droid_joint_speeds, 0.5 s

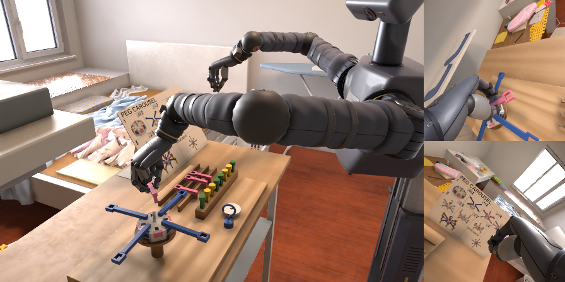R joints 118 67 -105 118 65 -73 64, 546 -305 1147, 14 -2 -99, 98 -16 14, 0, tips 14 39 123, 21 48 125, 4 50 125, -12 51 122, -28 53 109. L joints 106 34 -113 90 68 -81 92, 623 226 1027, -9 4 -100, -82 -57 5, 7, tips 15 -35 124, 23 -58 126, 6 -58 125, -10 -42 56, -22 -41 51. Torso joints 728. Base. Camera 328 914 1486, 17 -89 -41, -98 -19 0

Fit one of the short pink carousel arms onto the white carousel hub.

[0.00, -0.01, 0.00, 0.01, 0.00, -0.01, 0.01, 1.00, 0.000, 0.000, 0.000, 0.000, 0.000, 0.000, 0.000, 0.000, 0.000, 0.000, 0.000, 0.000, 0.000, 0.000, 0.000, -0.04, 0.07, -0.06, 0.00, -0.05, 0.14, -0.11, 1.00, 0.000, 0.000, 0.000, 0.000, 0.000, 0.000, 0.000, 0.000, 0.000, 0.000, 0.000, 0.000, 0.000, 0.000, 0.000, 0.001, 0.000, 0.000, 0.000]
